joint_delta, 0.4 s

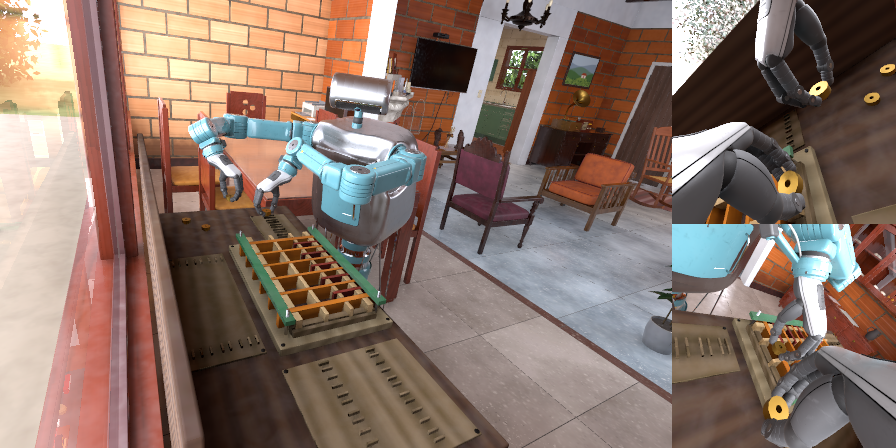R joints 104 40 -86 81 123 -77 -63, 539 -148 136, -1 0 -100, -22 98 1, 23, tips 16 26 124, 23 64 125, 7 63 125. L joints 100 9 -85 112 51 -101 96, 474 -36 112, 0 -1 -100, -100 2 0, 23, tips 15 -28 124, 24 -66 125, 6 -66 125. Torso joints 204. Base. Camera 1191 853 586, -71 -58 -40, -67 73 13

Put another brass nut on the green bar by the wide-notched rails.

R489316502288520327239485t501511497i499494498m500495498 L598590420542595495660485t501490497i500505498m500506498 T501 B500500500
